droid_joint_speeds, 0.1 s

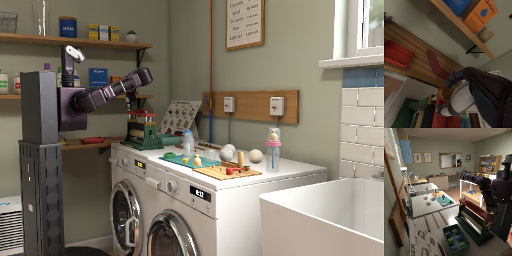R joints 117 25 -101 103 98 -51 26, 474 62 1067, 0 0 -100, 57 82 0, 46, tips 13 10 105, 20 69 106, 5 68 105, -8 33 56, -18 33 50. Torso joints 617. Base. Camera -815 -1772 1157, 71 70 -9, 70 -71 0

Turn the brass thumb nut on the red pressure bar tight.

[0.00, -0.01, 0.01, -0.03, 0.02, -0.01, -0.02, 0.54, 0.000, 0.000, 0.000, 0.000, 0.000, 0.000, 0.000, 0.000, 0.000, 0.000, 0.000, 0.000, 0.000, 0.000, 0.000, 0.000, 0.000, 0.000, 0.00]
